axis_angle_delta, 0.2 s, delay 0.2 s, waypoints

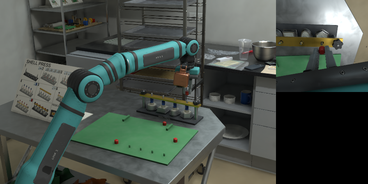R 952 29 152, 0 0 -100, 62 -78 0, 17. Camera -187 -1311 799, 50 79 -35, 84 -55 -3

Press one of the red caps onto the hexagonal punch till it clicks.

position: 0.1 0.1 -2.2; rotation: 0.93 0.36 0.06 0.3; gripper: 0.0
